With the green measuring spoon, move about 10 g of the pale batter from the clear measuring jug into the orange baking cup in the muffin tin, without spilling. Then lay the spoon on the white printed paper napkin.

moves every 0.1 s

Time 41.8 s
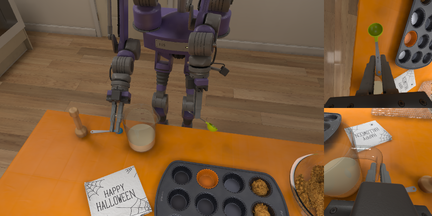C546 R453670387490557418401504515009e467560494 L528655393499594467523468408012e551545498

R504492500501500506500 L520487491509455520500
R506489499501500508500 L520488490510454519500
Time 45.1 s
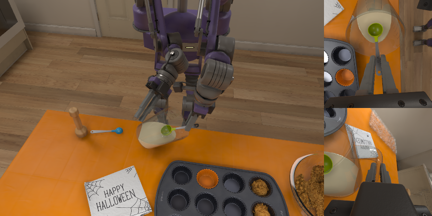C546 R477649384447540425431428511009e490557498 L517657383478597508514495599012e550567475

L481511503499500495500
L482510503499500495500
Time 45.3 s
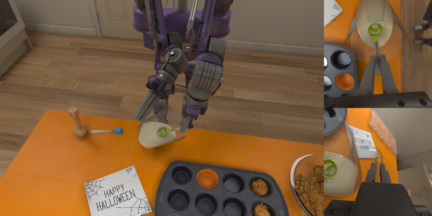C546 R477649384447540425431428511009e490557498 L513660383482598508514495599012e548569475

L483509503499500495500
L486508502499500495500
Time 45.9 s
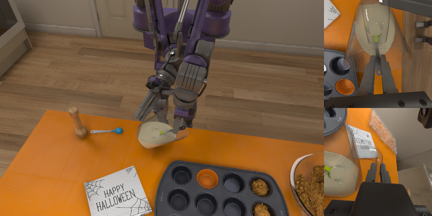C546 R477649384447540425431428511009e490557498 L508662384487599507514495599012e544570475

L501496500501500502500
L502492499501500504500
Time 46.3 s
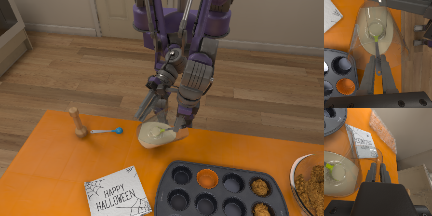C546 R477649384447540425431428511009e490557498 L509659384481598508514495599012e545569475

L502490500501500506500
L501491500501500505500
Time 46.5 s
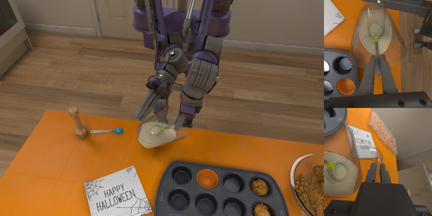C546 R477649384447540425431428511009e490557498 L509657384477597509515494599012e547568475

L501495500
L501498500500500501500
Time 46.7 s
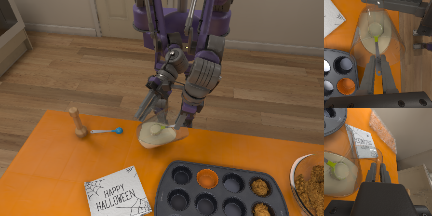C546 R477649384447540425431428511009e490557498 L509656384475597509515494599012e547568475

hold
L500500500
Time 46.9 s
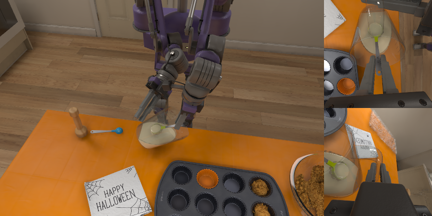C546 R477649384447540425431428511009e490557498 L509656384475596509515495599012e547568475

hold
hold
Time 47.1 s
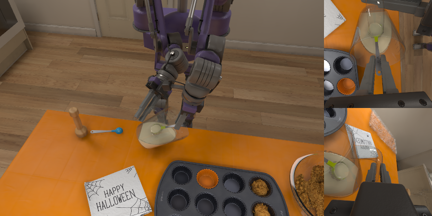C546 R477649384447540425431428511009e490557498 L509656384475596509515495599012e547568475

hold
hold
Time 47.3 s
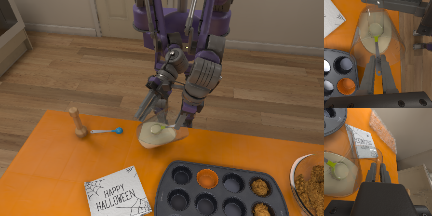C546 R477649384447540425431428511009e490557498 L509656384475596509515495599012e547568475

hold
L501500500500500501500
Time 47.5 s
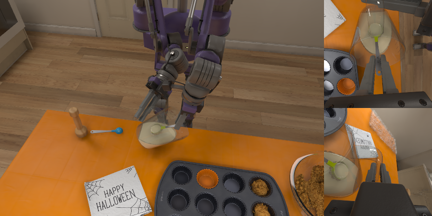C546 R477649384447540425431428511009e490557498 L509656384475596509515495599012e547568475

L505500499501500504500
L510500498501500507500
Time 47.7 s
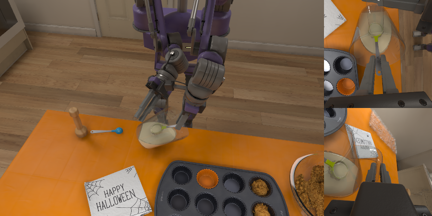C546 R477649384447540425431428511009e490557498 L511656383472595510515494599012e548568475

L513501498501500508500
L513501499501500509500
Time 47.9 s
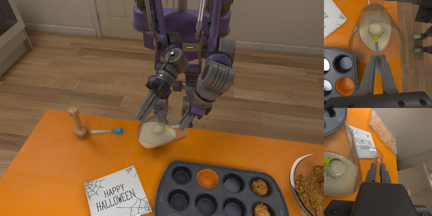C546 R477649384447540425431428510009e490557498 L513657383466593510515495599012e551568474

L512500499502500509500
L513500498502500509500
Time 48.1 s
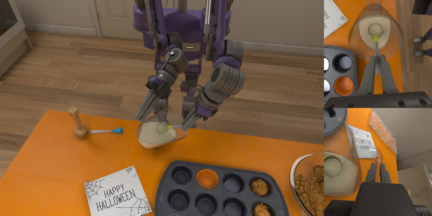C546 R477649384447540425431428511009e490557498 L516656383460591511516495599012e553569474

L512501498502500509500
L512501498502500509500
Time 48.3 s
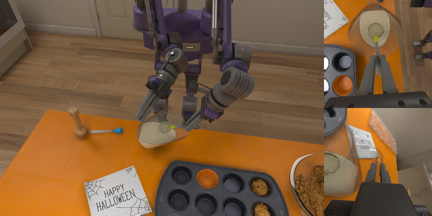C546 R477649384447540425431428510009e490557498 L519657382454588513516494599012e556570473

L512500498501500509500
L510500498501500508500
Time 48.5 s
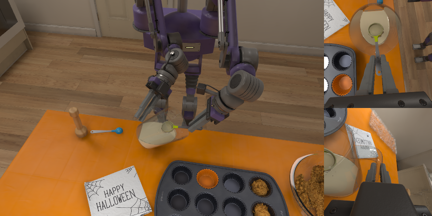C546 R477649384447540425431428510009e490557498 L521657382448584513516495599012e558571472

L506500499501500505500
hold
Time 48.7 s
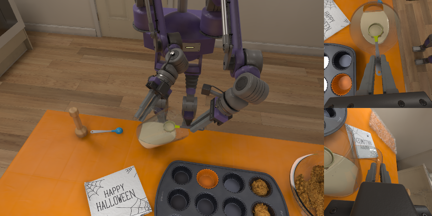C546 R477649384447540425431428510009e490557498 L522657382446583514517495598012e560572471

hold
hold
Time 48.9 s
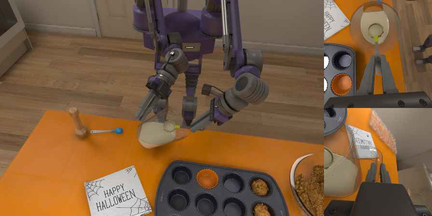C546 R477649384447540425431428511009e490557498 L522657382446583514517495598012e560572471

hold
hold
